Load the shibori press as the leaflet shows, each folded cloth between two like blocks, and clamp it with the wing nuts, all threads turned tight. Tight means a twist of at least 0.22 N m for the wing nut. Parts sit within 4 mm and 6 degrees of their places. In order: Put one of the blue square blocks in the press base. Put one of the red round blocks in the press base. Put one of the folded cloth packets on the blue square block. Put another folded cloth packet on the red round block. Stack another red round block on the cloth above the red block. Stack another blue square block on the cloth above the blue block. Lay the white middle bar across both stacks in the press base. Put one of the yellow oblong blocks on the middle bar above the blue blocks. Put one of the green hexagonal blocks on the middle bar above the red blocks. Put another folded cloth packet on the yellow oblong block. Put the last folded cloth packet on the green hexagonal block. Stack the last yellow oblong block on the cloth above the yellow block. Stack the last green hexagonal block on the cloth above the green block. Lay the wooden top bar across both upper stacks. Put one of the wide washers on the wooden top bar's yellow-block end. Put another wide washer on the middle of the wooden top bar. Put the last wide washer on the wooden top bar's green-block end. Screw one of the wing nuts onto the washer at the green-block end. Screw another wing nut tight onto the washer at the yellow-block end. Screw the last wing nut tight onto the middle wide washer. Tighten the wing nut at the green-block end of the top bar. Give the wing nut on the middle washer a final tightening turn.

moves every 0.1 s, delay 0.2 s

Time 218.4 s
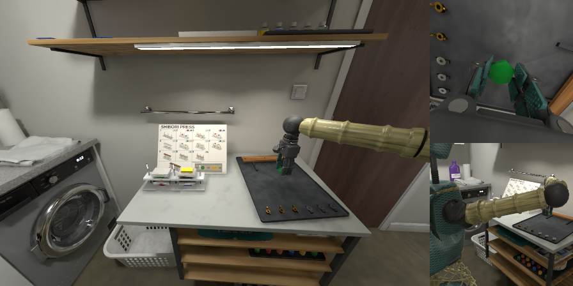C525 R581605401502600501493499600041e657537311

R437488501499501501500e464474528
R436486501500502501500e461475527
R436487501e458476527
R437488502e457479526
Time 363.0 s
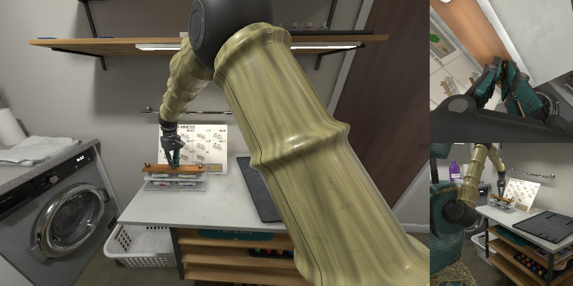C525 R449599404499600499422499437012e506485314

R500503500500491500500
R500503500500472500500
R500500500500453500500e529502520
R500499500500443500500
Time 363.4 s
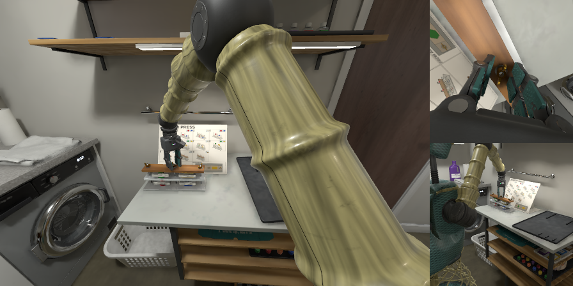C525 R449600404500600499436499423046e509486316

R500500500500442501500e536507525
R499500499500441501500
R500499500500442501500e534511524
R500499500501441501500
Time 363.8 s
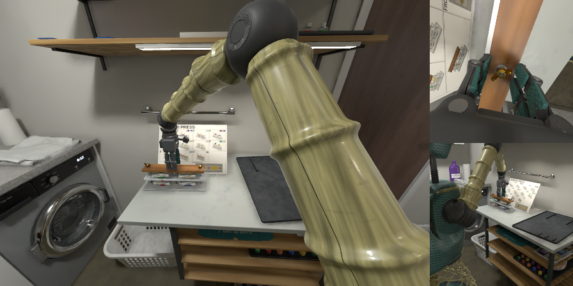C525 R449600404500600499517499401046e524488327

R500500500500442500500e530516524
R500500499500442500500
R500500500500441501500e528519522
R500500500500441501500
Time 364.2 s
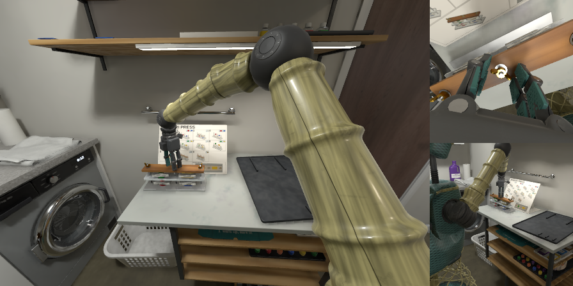C525 R449600404501600500587499450046e537495337

R500500500500442500500e523521521
R500500500501442500500
R500500500501442501500e521521518
R500500499500442500500
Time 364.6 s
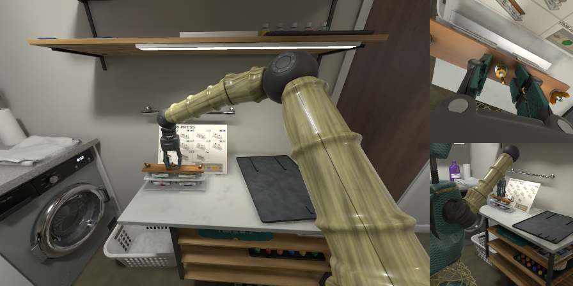C525 R449600404501600501594499535046e547503346

R500500500500443500500e516523516
R499500500500445500500
R500500500500445501500e514522514
R500500500500445501500
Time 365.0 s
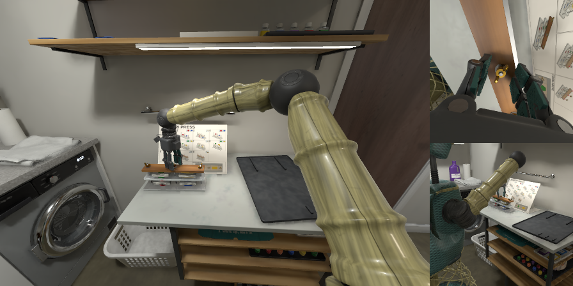C525 R449599404501600501535499594046e554512352

R500500500500446500500e511521512
R500500499501447500500
R500500499501446501500e509520511
R500500500500447500500
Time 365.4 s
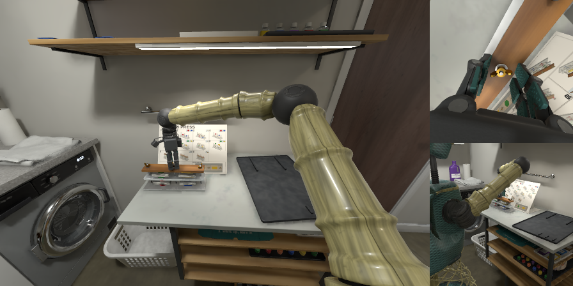C525 R449599404500600501455499590046e559521358

R500500501500447500500e506519509
R499500500500447501500
R500500499500446501500e506519508
R500500499501446500500
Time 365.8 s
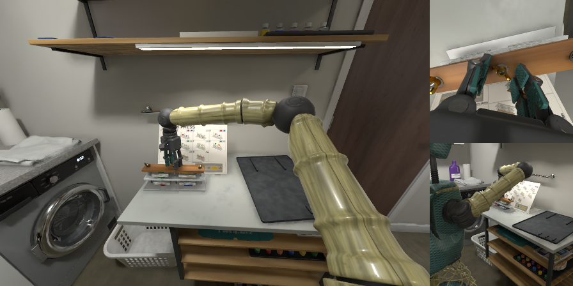C525 R449599404499600500405499531046e562529361

R500500500501447500500e503517507
R499500500500448500462
R500500500500461500500
R500500499500478500500e502506502
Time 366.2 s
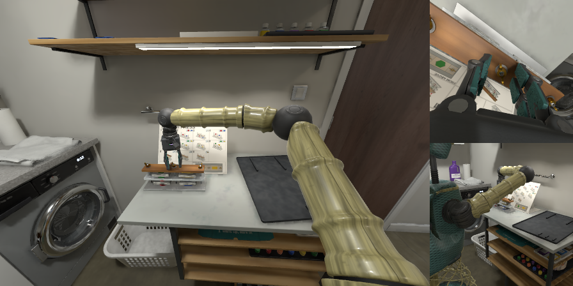C525 R449600404499600500411499454041e563536364

R500499499500491500500
hold
hold
R500499500500523500495e500495498
